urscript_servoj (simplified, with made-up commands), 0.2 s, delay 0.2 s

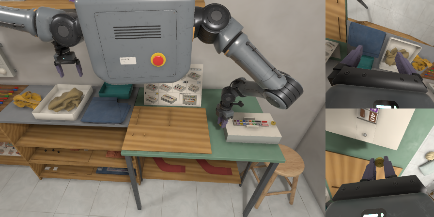R joints -46 44 7 111 -53 -45 -37, 151 -406 108, 0 0 -100, -94 -35 0, 25. L joints -12 102 -5 128 -69 -1 128, 310 436 378, 0 0 -100, 0 100 0, 94. Torso joints 742. Base. Camera -668 -65 926, 77 0 -64, -2 -100 -3
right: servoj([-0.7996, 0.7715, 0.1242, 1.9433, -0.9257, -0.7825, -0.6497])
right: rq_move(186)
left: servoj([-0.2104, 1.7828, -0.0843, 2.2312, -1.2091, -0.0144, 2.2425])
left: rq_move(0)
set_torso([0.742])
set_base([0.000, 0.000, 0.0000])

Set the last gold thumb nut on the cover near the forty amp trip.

right: servoj([-0.7223, 0.9750, 0.0264, 1.8764, -0.9163, -0.6377, -1.1427])
right: rq_move(255)
left: servoj([-0.2069, 1.7833, -0.0865, 2.2321, -1.2097, -0.0136, 2.2431])
